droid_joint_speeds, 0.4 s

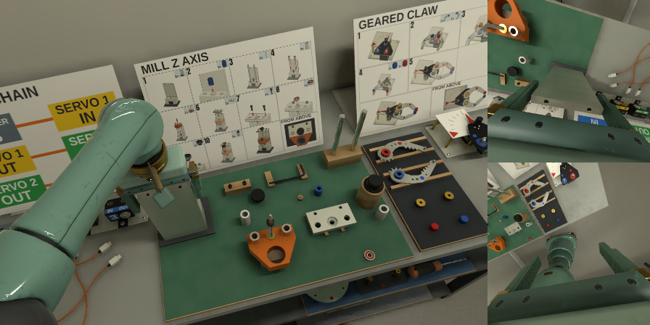R joints 140 42 -103 101 -99 124 -164, 423 -198 426, 0 0 -100, 0 -100 0, 110. L joints 114 74 -114 92 124 -99 59, 457 485 181, 0 1 -100, -22 98 1, 110. Torso joints 326. Base. Camera 137 304 737, 58 5 -82, -2 -100 -7

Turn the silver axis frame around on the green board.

[0.00, 0.00, 0.00, 0.00, 0.00, 0.00, 0.00, 0.00, -0.05, -0.01, 0.00, -0.01, -0.03, 0.06, -0.03, 0.00, 0.000, 0.000, 0.000, 0.000]
